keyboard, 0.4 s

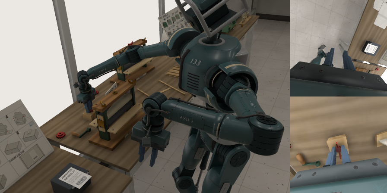R -368 933 1443, 1 100 0, 46 -1 89, 17. L -31 679 736, -17 98 -4, -89 -14 43, 28. Base. Camera 986, -3 51 86, 100 5 0

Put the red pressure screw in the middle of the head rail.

R> r18 x17
